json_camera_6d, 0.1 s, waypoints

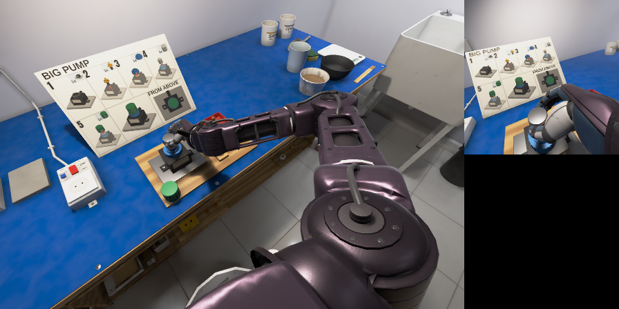R -186 -47 590, -77 39 51, -1 -80 61, 29, tips 12 19 104, 20 60 105, 5 60 105, -9 35 47, -18 35 43. Base. Camera 580, 0 -60 -80
{"arm": {"position": [-0.186, -0.047, 0.590], "rotation": [-0.641, -0.459, -0.615, -0.011, -0.796, 0.605], "gripper": 0.029, "thumb": [0.012, 0.019, 0.104], "index": [0.020, 0.060, 0.105], "middle": [0.005, 0.060, 0.105], "ring": [-0.009, 0.035, 0.047], "little": [-0.018, 0.035, 0.043]}, "base": [0.000, 0.000, 0.000]}

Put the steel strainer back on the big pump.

{"arm": {"position": [-0.185, -0.036, 0.604], "rotation": [-0.638, -0.458, -0.619, -0.011, -0.799, 0.602], "gripper": 0.014, "thumb": [0.013, 0.030, 0.102], "index": [0.019, 0.055, 0.104], "middle": [0.006, 0.054, 0.103], "ring": [-0.008, 0.034, 0.048], "little": [-0.018, 0.034, 0.044]}, "base": [0.000, 0.000, 0.000]}
